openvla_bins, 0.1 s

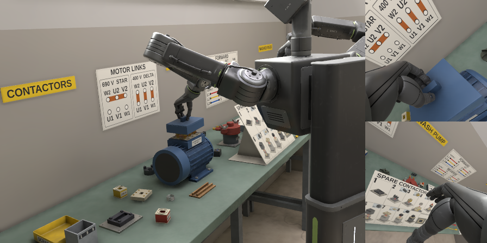R 453 -245 1606, 7 97 23, -50 -17 85, 81, tips 13 -10 103, 18 89 104, 3 90 105, -11 90 102, -24 88 86. L 10 -16 1541, 6 97 24, 83 8 -55, 9, tips 12 -28 105, 20 -50 105, 5 -50 106, -8 -35 47, -18 -35 43. Base. Camera 599, -7 -97 -23

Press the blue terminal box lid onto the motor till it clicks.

128 128 128 128 128 128 255 128 128 128 128 128 128 128 128 128 128 128 128 128 128 128 127 129 128 129 130 125 0 128 128 128 128 128 128 128 128 128 128 128 128 128 128 128 128 128 128
